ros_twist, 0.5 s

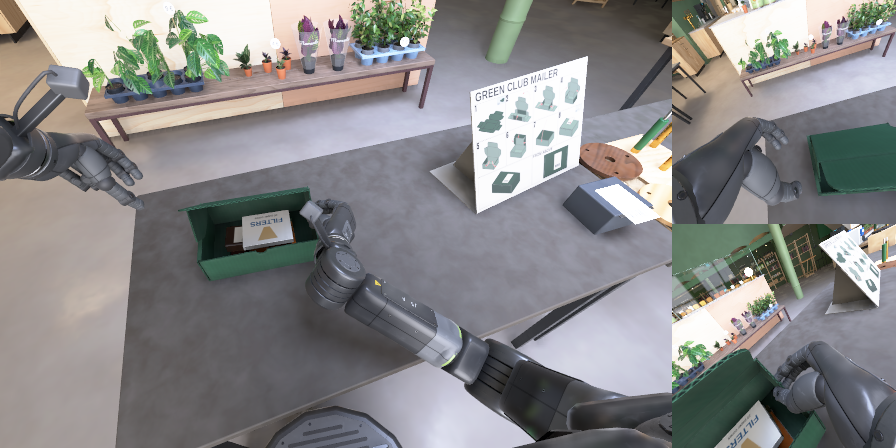R 515 -44 120, 74 48 -47, 54 -84 0, 2, tips 15 37 124, 24 55 126, 6 53 125, -10 43 56, -22 42 51. L 487 241 260, 5 -34 -94, -94 -34 7, 58, tips 15 -10 124, 24 -83 125, 6 -83 125, -10 -40 66, -21 -39 59. Base. Head -10 48. Camera 89 -12 595, 63 -12 -77, -17 -98 1

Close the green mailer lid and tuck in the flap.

right_twist: {linear: {x: 0.001, y: -0.001, z: -0.001}, angular: {x: 0.00, y: 0.00, z: 0.00}}
right_gripper: {position: 0.000}
right_thumb: {thumb_x: 0.000, thumb_y: 0.000, thumb_z: 0.000}
right_index: {index_x: 0.000, index_y: 0.000, index_z: 0.000}
right_middle: {middle_x: 0.000, middle_y: 0.000, middle_z: 0.000}
right_ring: {ring_x: 0.000, ring_y: 0.000, ring_z: 0.000}
right_little: {little_x: 0.000, little_y: 0.000, little_z: 0.000}
left_twist: {linear: {x: 0.035, y: -0.207, z: 0.036}, angular: {x: 0.48, y: -0.15, z: -0.42}}
left_gripper: {position: 0.059}
left_thumb: {thumb_x: 0.000, thumb_y: 0.000, thumb_z: 0.000}
left_index: {index_x: 0.000, index_y: 0.000, index_z: 0.000}
left_middle: {middle_x: 0.000, middle_y: 0.000, middle_z: 0.000}
left_ring: {ring_x: 0.000, ring_y: 0.000, ring_z: 0.000}
left_little: {little_x: 0.000, little_y: 0.000, little_z: 0.000}
cmd_vel: {linear: {x: 0.000, y: 0.000}, angular: {z: 0.000}}
head: {pan: 0.00, tilt: 0.00}
